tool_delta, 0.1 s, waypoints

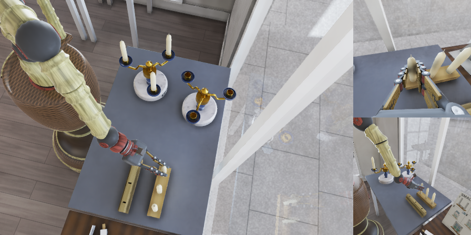R -4 1139 247, 75 58 -32, -38 -1 -92, 21. Camera 1247, 4 92 39, 100 -5 0

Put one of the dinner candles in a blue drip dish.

R518500486500499500491
